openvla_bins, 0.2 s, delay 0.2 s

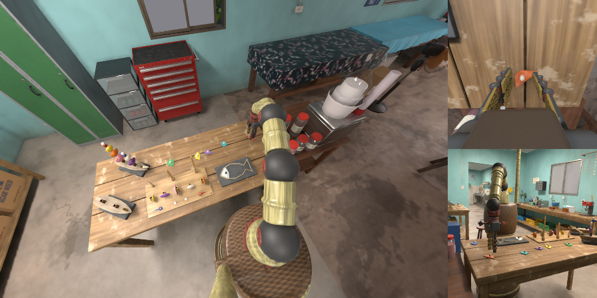R 219 -120 1235, -1 55 83, -38 -77 51, 48. Base. Camera 1026, 0 -55 -83

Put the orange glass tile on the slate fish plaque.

130 129 131 128 128 128 93 128 128 128
